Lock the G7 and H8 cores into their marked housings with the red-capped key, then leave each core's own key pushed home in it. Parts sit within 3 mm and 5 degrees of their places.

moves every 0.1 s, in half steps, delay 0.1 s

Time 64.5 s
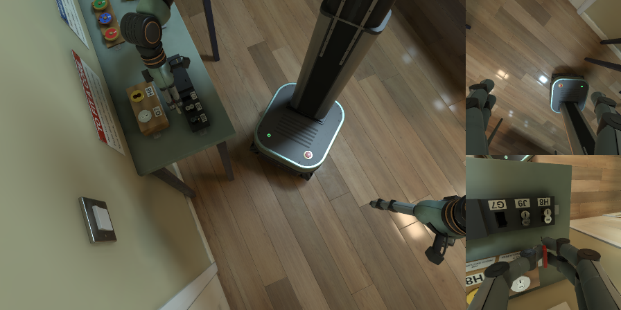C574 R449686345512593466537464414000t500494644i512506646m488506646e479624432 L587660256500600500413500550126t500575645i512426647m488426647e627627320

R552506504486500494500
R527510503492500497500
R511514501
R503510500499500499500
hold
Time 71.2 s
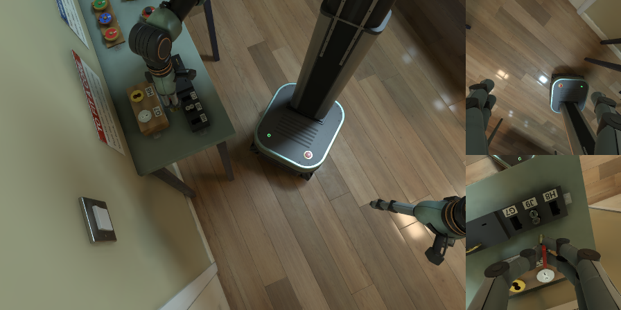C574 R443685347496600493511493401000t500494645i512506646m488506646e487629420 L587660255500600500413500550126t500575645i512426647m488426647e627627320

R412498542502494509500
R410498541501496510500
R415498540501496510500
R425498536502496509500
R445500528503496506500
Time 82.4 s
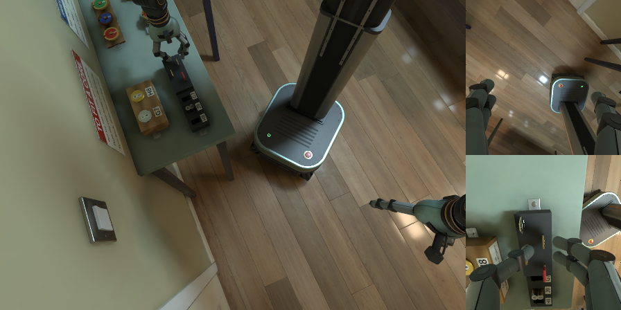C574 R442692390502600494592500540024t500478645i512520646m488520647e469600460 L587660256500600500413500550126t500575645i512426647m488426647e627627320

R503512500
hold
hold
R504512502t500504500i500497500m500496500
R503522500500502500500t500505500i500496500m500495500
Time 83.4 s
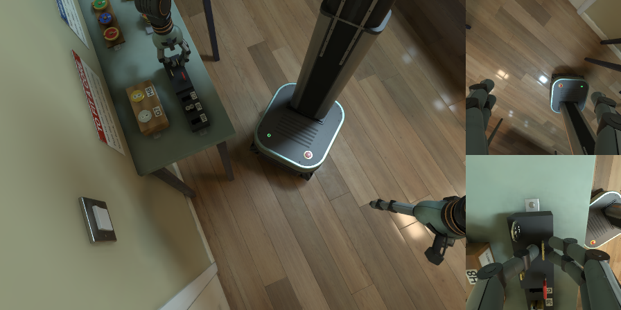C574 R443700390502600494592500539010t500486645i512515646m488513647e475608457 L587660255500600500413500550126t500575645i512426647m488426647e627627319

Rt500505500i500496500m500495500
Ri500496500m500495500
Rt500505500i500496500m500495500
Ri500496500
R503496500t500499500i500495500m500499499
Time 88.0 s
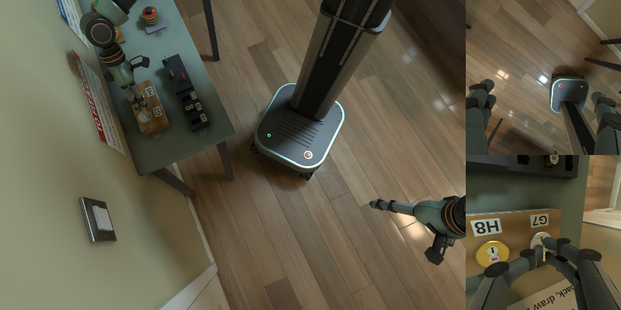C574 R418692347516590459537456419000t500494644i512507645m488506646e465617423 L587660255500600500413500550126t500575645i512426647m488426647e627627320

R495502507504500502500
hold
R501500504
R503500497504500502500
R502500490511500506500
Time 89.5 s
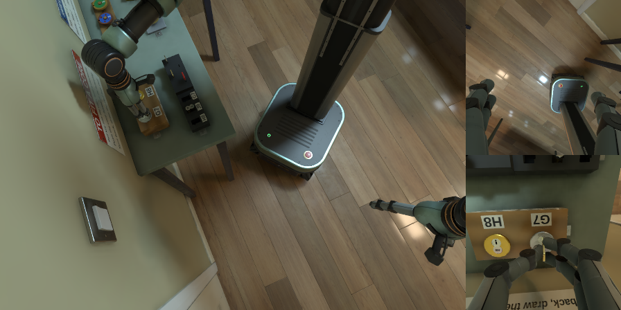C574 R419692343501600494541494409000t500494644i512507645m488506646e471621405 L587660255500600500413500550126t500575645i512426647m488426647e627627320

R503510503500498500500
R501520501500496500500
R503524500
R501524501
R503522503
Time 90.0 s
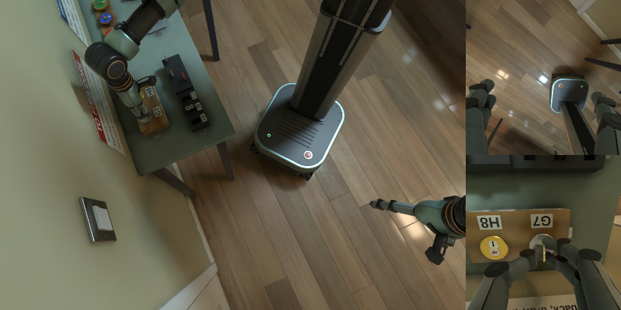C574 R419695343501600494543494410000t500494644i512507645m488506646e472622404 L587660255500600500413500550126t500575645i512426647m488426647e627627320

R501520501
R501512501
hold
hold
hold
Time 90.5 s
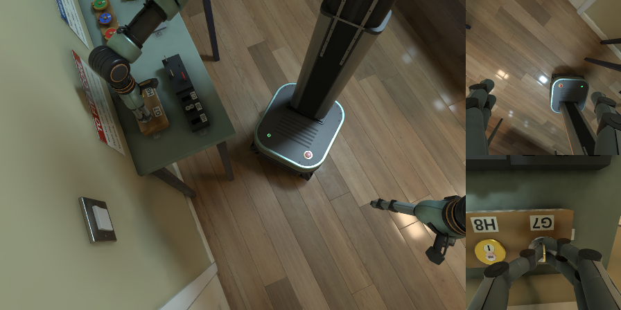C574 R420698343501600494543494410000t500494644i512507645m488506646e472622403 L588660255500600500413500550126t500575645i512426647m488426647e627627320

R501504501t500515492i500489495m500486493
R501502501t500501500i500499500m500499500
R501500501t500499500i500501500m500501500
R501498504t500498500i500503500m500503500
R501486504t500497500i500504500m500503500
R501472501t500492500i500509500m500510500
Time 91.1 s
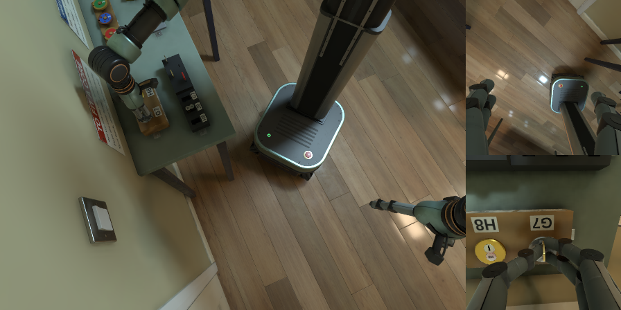C574 R420698343501600494542494410001t500491645i512510646m488508647e472622403 L587660255500600500413500550126t500575645i512426647m488426647e627627320

R501462501t500488500i500511501m500512500
R504466507500496500500i500508501
R506478519500484500500
R510490534499470501500m500502500
R513498556500454503500t500499501
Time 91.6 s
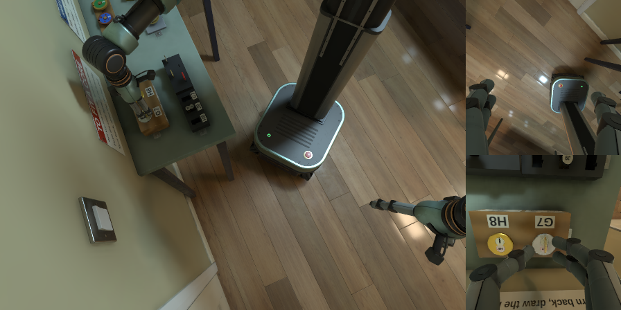C574 R420691345501600494549495413023t500479645i512520646m488520647e471622407 L587660255500600500413500550126t500575645i512426647m488426647e627627320

R518500570500442503500
R520498576500436503500
R520498576497434503500
R520498576497434503500
R519498577500434503500
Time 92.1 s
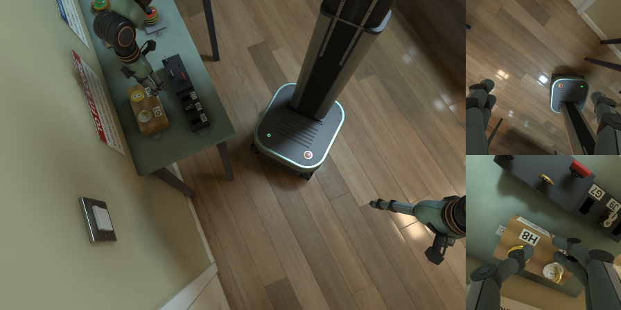C574 R425691363501600494587496451024t500478646i512520646m488520647e471620428 L587660256500600500413500550126t500575645i512426647m488426647e627627320

R520498579500434503500
R520498576499436501500
R520498576500434503500
R521498573500436503500
R519498569499440501500
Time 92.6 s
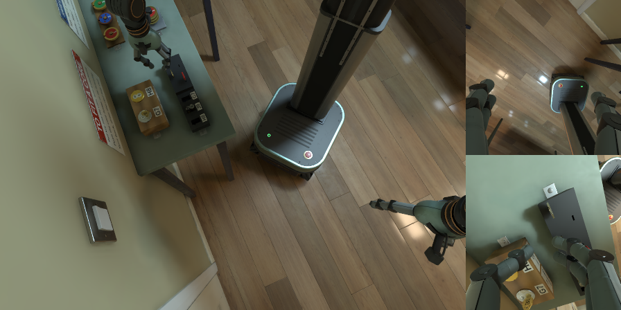C574 R430691383502600495600499509024t500478646i512520646m488520647e467608449 L587660255500600500413500550126t500575645i512426647m488426647e627627320

R517500557499450501500
R511502536499470501500
R505506517500486500500
R501514507500494500500
R503520503
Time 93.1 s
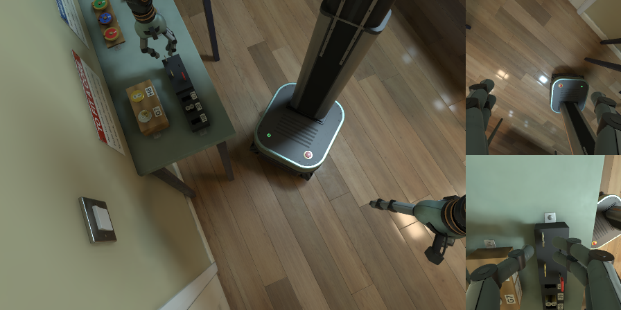C574 R432692393503600494592500539024t500478646i512520646m488520647e464596459 L587660255500600500413500550126t500575645i512426647m488426647e627627319

hold
hold
R501498501
hold
R500500500t500505500i500496500m500496500
R501510499t500506500i500495500m500495500
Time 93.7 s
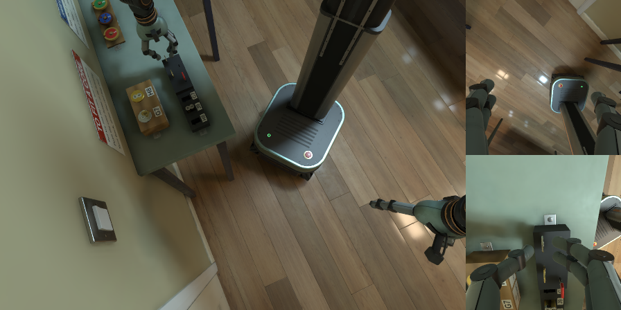C574 R432695394503600494592500540024t500478646i512520646m488520647e466599458 L587660255500600500413500550126t500575645i512426647m488426647e627627320

R503522500t500506500m500495500
R503522500t500506500i500495500m500495500
R503516500t500506500i500495500m500495500
R503508500t500506500i500495500m500495500
Rt500506500i500495500m500495500
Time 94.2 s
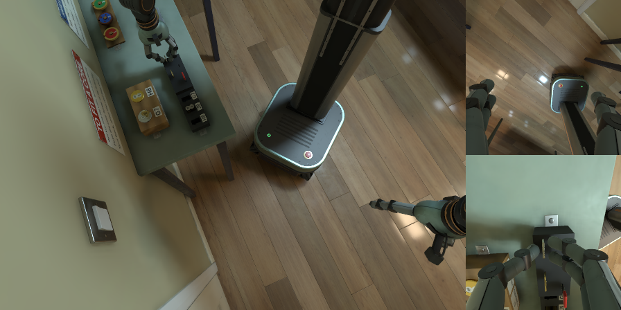C574 R432699393503600494592500540009t500487646i512513647m488514647e469604456 L587660255500600500413500550126t500575645i512426647m488426647e627627320

Rt500506500i500495500m500495500
Ri500495500m500495500
Rt500500499i500495500m500495500
Rt500513494i500491496m500491496
Rt500525485i500483490m500483490
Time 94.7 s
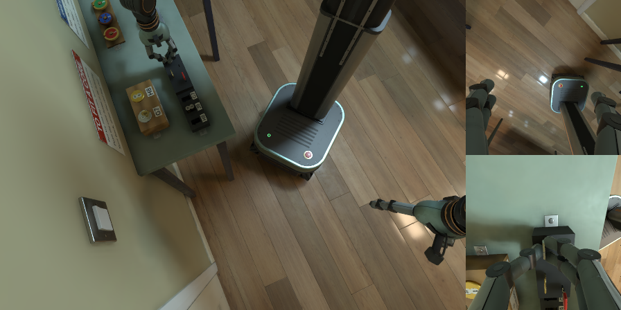C574 R433700393503600494592500540000t500492647i512508647m488508647e470605456 L587660255500600500413500550126t500575645i512426647m488426647e627627320

R501496501t500533477i500477486m500477486
R501482501t500531478
R501462501i500476487m500476487
R500436503
R501420501t500530480
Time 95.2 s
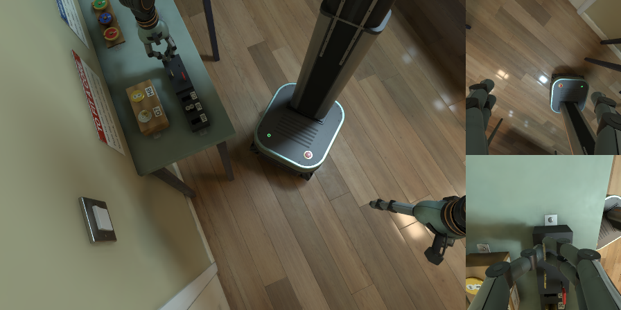C574 R432696393503600494592500540000t500495645i512507646m488507646e467601457 L587660255500600500413500550126t500575645i512426647m488426647e627627320

R503430500
R503452500500500500500
R503474500
hold
hold
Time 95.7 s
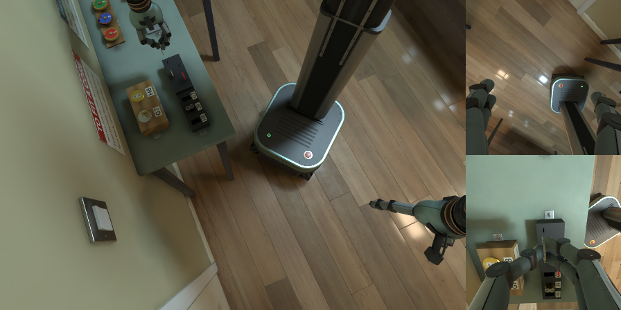C574 R432682393502600495592500540000t500495645i512507646m488507646e453578458 L587660255500600500413500550126t500575645i512426647m488426647e627627320

hold
R497496497500508497500
R491496490497518494500
R480498478496536490500
R473500470497550484500
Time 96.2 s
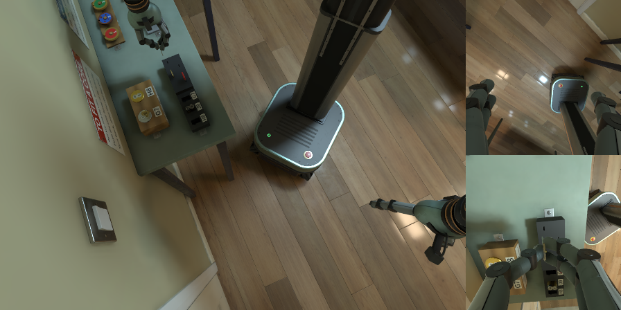C574 R431682392504600494594498534000t500495645i512507646m488507646e454580458 L587660256500600500413500550126t500575645i512426647m488426647e627627320

R469500463497558481500
R468498462494562481500
R468498464494562481500
R468500464494564481500
R469500463495564480500
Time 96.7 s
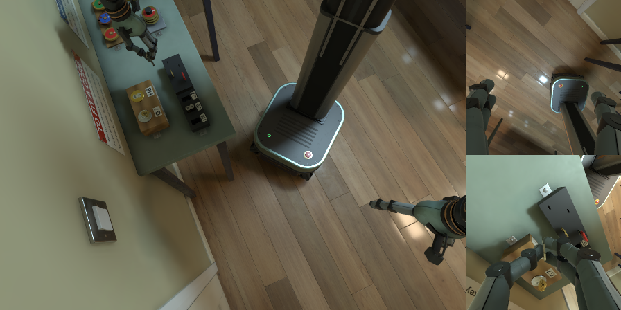C574 R423682383515598484597483484000t500495645i512507646m488507646e458595452 L587660255500600500413500550126t500575645i512426647m488426647e627627320

R471500465495564480500
R471500465495564483500
R472500466495564483500
R473500468494562481500
R476500468495558483500
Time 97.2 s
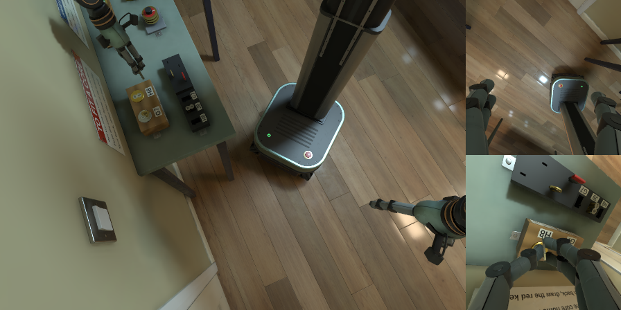C574 R415682372519593470567465434000t500495645i512507646m488507646e458603443 L587660255500600500413500550126t500575645i512426647m488426647e627627320

R481508474496546487500
R488516481496534490500
R495522491497518494500
R501524499
R503516500500502500500i500476486m500476486
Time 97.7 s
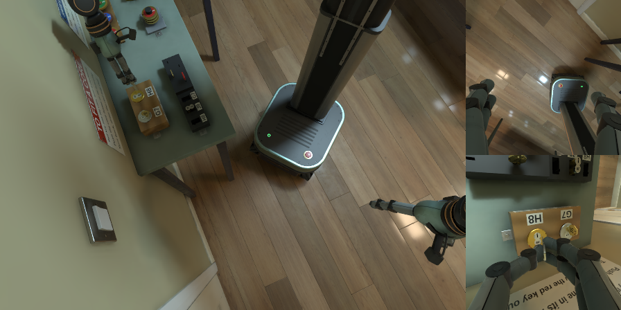C574 R410686366517590460534456417000t500495645i512507646m488507646e459607436 L587660255500600500413500550126t500575645i512426647m488426647e627627320

hold
hold
hold
R501502501501498501500
R501508501500496500500
R501510501
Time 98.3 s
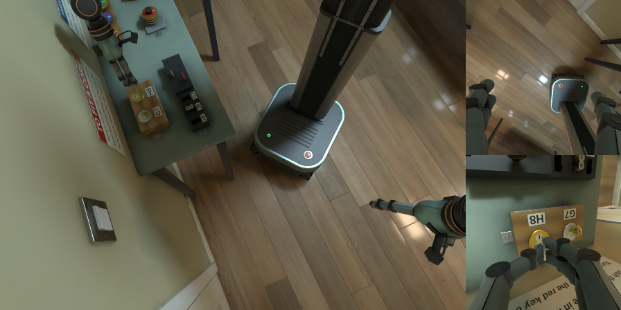C574 R410689366517590460534457416000t500495645i512507646m488507646e460609435 L587660255500600500413500550126t500575645i512426647m488426647e627627320

R501510501
R503506503
R504504502499500499500
R501504504496500498500
R498506507493500498500
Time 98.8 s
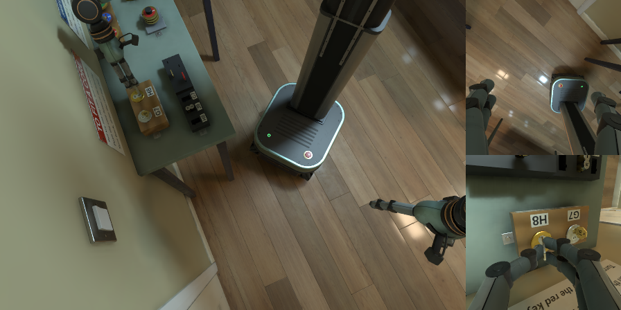C574 R410691366518590460534456417000t500495645i512507646m488507646e460610432 L587660255500600500413500550126t500575645i512426647m488426647e627627320

R497502508499500501500
R495498507504500502500
R497498506
hold
R503500497504500502500
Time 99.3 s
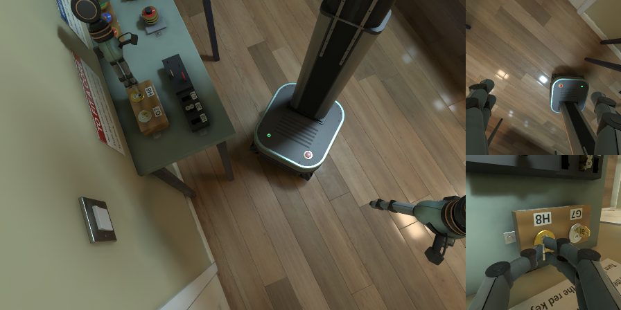C574 R409692367518589459534455418000t500494645i512507646m488507646e460610432 L587660255500600500413500550126t500575645i512426647m488426647e627627320

R505498490511500506500
R504494486519500509500
R502492482528500513500
R504494480531500513500
R509498481531500513500
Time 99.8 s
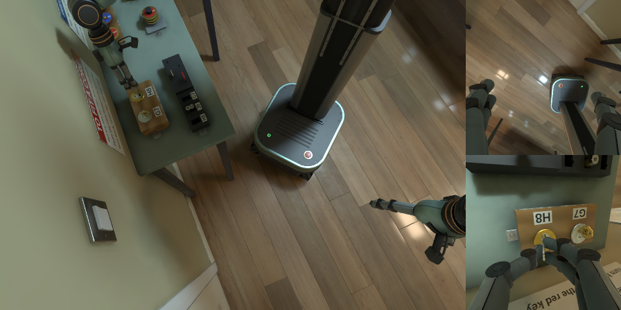C574 R409691365513595471536468413000t500494645i512507646m488507646e461612429 L587660256500600500413500550126t500575645i512426647m488426647e627627320

R516502482529500514500t500529481i500476486
R519504485526500514500
R515506492518500508500
hold
hold
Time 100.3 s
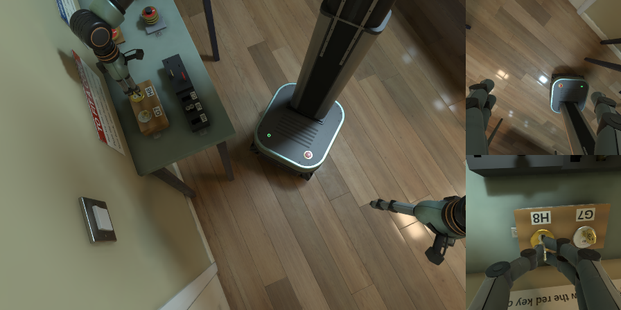C574 R411691361502600494539493408000t500494645i512507646m488507646e465617420 L587660255500600500413500550126t500575645i512426647m488426647e627627320

hold
R504496507493502495500
R504488510488502492500
R499482514478500490500
R498482518469500487500
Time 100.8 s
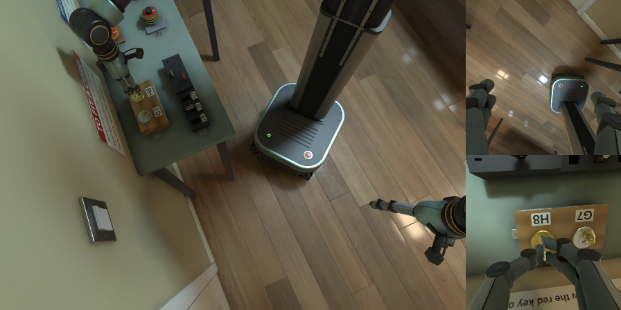C574 R411689362505599489538487408000t500494645i512507646m488507646e463615426 L587660255500600500413500550126t500575645i512426647m488426647e627627320

R496488522467500484500
R496494520468500486500
R496500514474500489500
R498502510482500492500
R500500506487500495500
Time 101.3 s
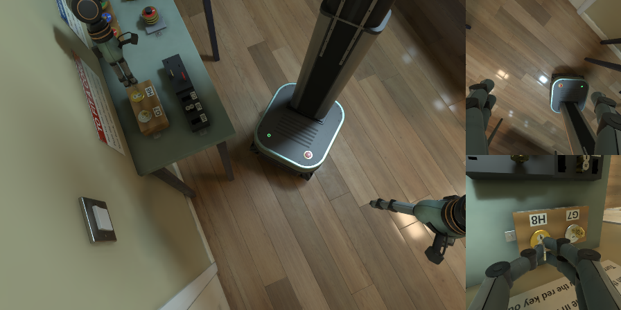C574 R410688366516592465535462414000t500494645i512507646m488507646e460609434 L587660256500600500413500550126t500575645i512426647m488426647e627627320

hold
R503496500
hold
hold
hold
R503504500
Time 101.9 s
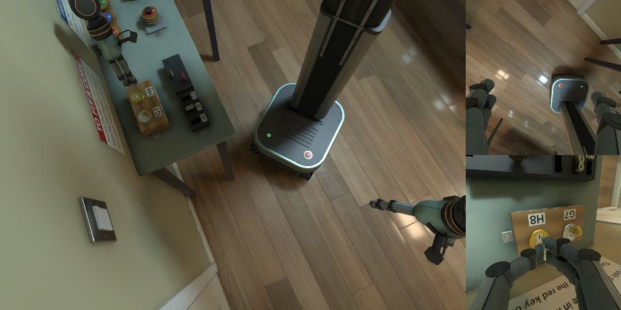C574 R410688366518590460534456417000t500494645i512507646m488507646e460609435 L587660255500600500413500550126t500575645i512426647m488426647e627627320

R503510500497498500500
R503512500
R501510501
R503506503
R504504502497500500500
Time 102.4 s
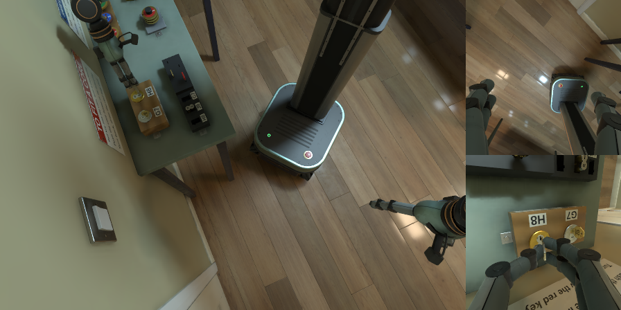C574 R410691366518589459535455418000t500494645i512507646m488507646e460610433 L587660255500600500413500550126t500575645i512426647m488426647e627627320

R501506504496500498500
R498506507494500497500
R495502507499500499500
R495500507504500502500
R498498507
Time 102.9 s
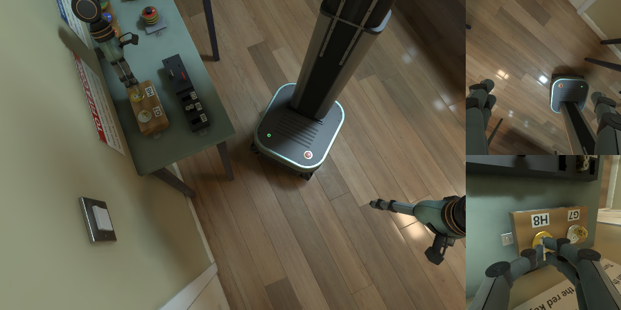C574 R409692367519588457534452419000t500494645i512507646m488507646e460610431 L587660255500600500413500550126t500575645i512426647m488426647e627627320

R501498504
R503498497504500502500
R503496489510500505500
R502494485519500509500
R501490483528500513500
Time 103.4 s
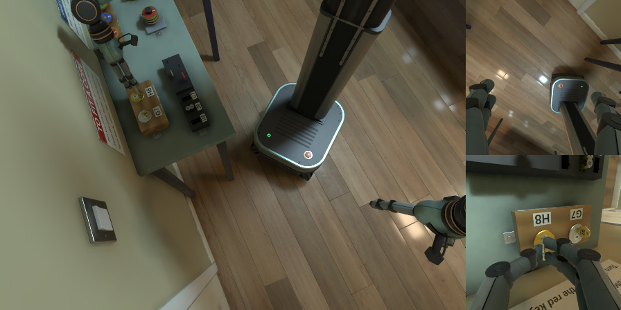C574 R409692366518590461535457417000t500494645i512507646m488507646e460611431 L587660255500600500413500550126t500575645i512426647m488426647e627627320

R504490483529500514500
R508494482529500514500
R514498482529500514500
R516502485528500513500
R512500489517502509500
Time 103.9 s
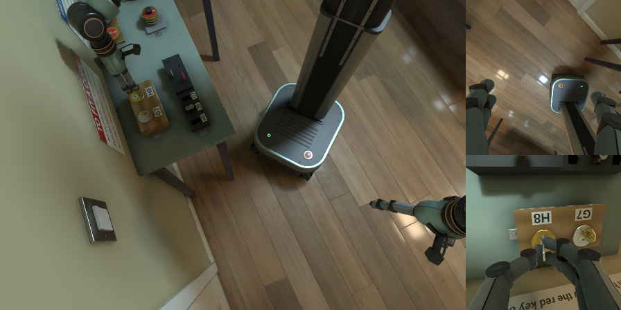C574 R410691362507599485538484409000t500494645i512506646m488507646e463615424 L587660255500600500413500550126t500575645i512426647m488426647e627627320

hold
R504498502
hold
hold
hold
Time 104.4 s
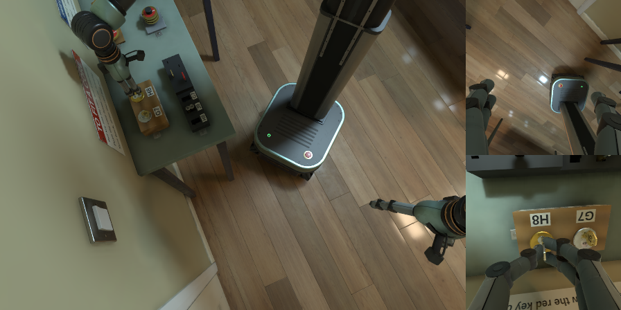C574 R411692361503600493538492408000t500494645i512506646m488507646e465617421 L587660255500600500413500550126t500575645i512426647m488426647e627627320

hold
R503498500
hold
hold
R504508502500498500500
R504520502
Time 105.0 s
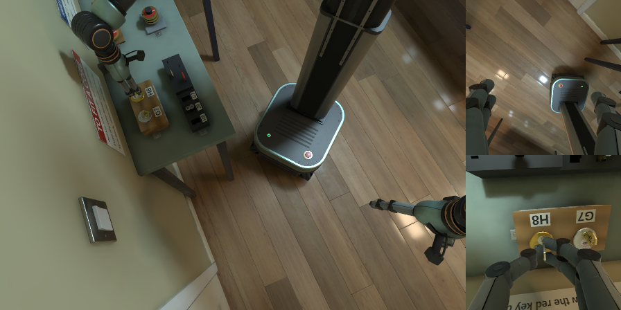C574 R411692361503600493538492408000t500494645i512506646m488507646e465617421 L587660255500600500413500550126t500575645i512426647m488426647e627627320

R504526502
R503524500
R504522502
R504518502
R504512502
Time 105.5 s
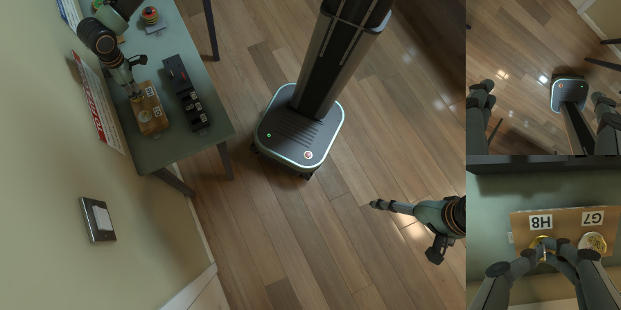C574 R411697361503600493539492408000t500494645i512507646m488507646e466618418 L587660255500600500413500550126t500575645i512426647m488426647e627627320

hold
hold
R504502502t500515492i500487494m500487494
R504500502t500499500i500499500m500499500
Rt500499500i500501500m500501500
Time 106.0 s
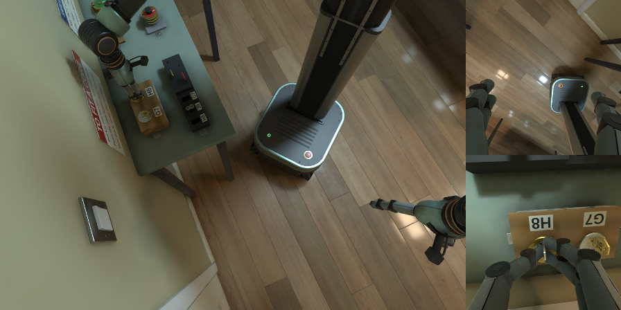C574 R412698361503600493539492408000t500494645i512507646m488507646e466618417 L587660255500600500413500550126t500575645i512426647m488426647e627627320

R503498503t500498500i500503500m500503500
R503488503t500498500i500504500m500504500
R503474503t500492500i500508500m500508500
R503452500t500482499i500516500m500516500
R507434502t500477499i500523500m500522500
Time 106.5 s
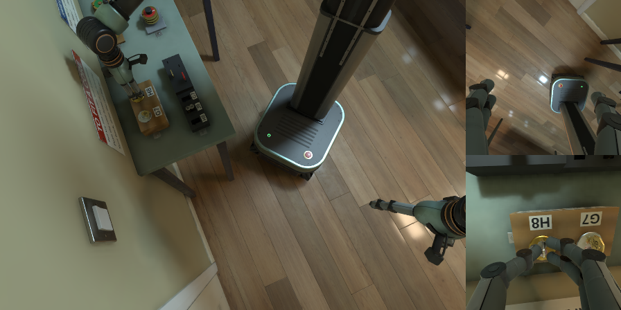C574 R412695361503600493539492408009t500487646i512513646m488513646e466618419 L587660255500600500413500550126t500575645i512426647m488426647e627627320

R524424503500500506500t500481500m500518500
R544424504499500511500
R571432503499500514500m500505500
R590446504501500518500
R595466503499500520500
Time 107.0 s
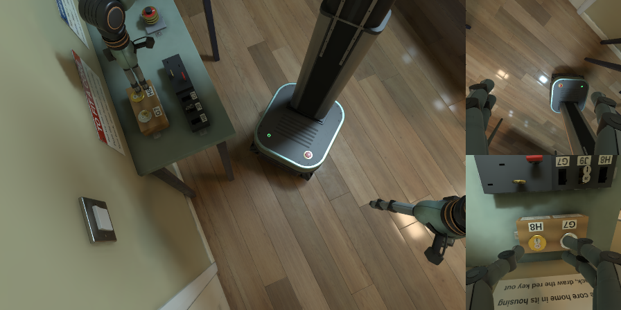C574 R422677362494600493539495408051t500465645i512534646m488534646e466614433 L587660255500600500413500550126t500575645i512426647m488426647e627627320

R589484500499500520500
R565494500499500514500
R540498502500500508500
R518500502
hold
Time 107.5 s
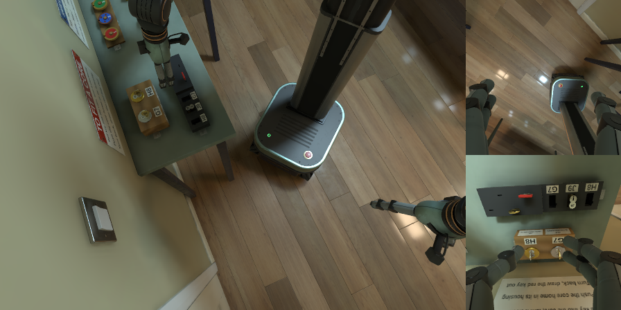C574 R439674362481598492540500408052t500465645i512534646m488534646e477619441 L587660255500600500413500550126t500575645i512426647m488426647e627627320

hold
R501498501
hold
hold
hold
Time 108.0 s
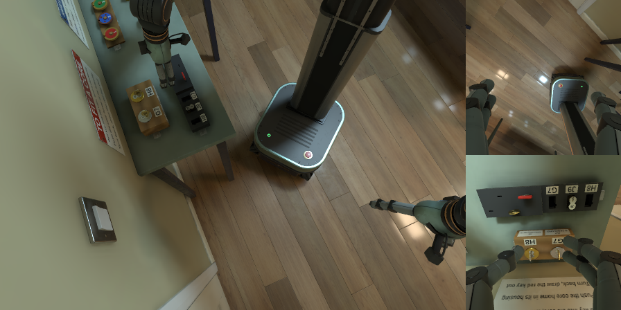C574 R439674362481598492540500408052t500465645i512534646m488534646e478620441 L587660255500600500413500550126t500575645i512426647m488426647e627627320

hold
hold
hold
hold
hold
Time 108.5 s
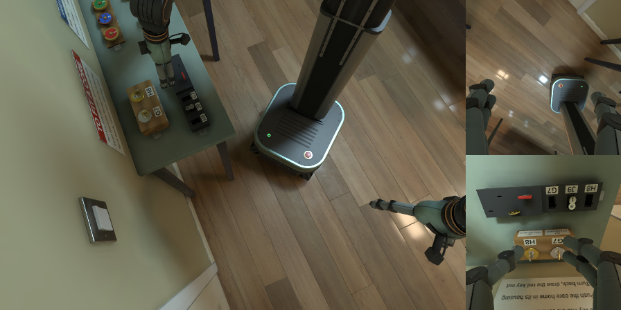C574 R439674362481598492540500408052t500465645i512534646m488534646e478620441 L587660255500600500413500550126t500575645i512426647m488426647e627627320

done
